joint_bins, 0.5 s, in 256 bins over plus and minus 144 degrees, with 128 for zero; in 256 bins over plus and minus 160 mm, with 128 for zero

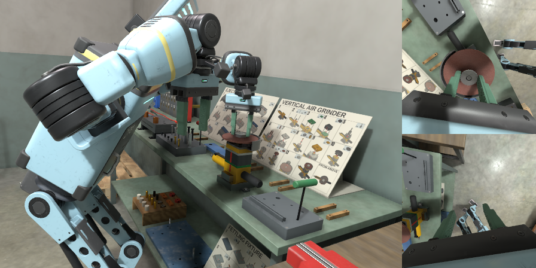R joints 154 78 -89 121 -64 115 87, 347 -383 257, 0 -1 -100, -61 -79 1, 62. L joints 135 -3 -89 72 -75 95 -30, 491 -82 186, 0 0 -100, -96 27 0, 38. Torso joints 385. Base. Camera 379 -1048 407, -2 97 -24, 100 3 7

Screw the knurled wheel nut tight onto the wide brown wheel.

128 128 128 128 128 128 128 144 130 128 126 128 130 126 148 124 128 128 128 128
